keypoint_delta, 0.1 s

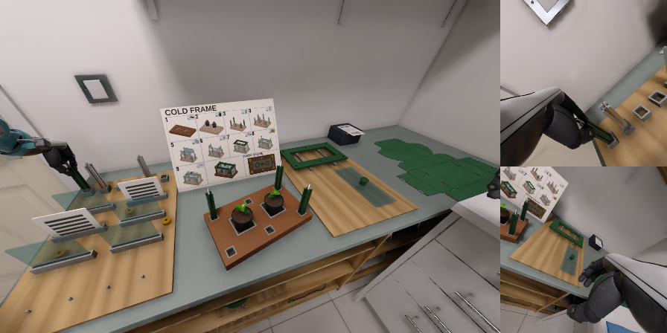R 457 221 182, 0 100 0, 4 0 100, 46, tips 15 16 124, 24 77 125, 6 77 125. L -574 332 420, -1 100 3, 30 3 -95, 2, tips 15 -34 124, 16 -59 125, 7 -43 71. Base. Head 6 37. Camera 1273, 0 61 80, 100 0 0

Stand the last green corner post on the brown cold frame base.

Rt500500500i500499500m500500500 L500479500499499504501500496t501486495i502512496m500500498 B500500500 E501500
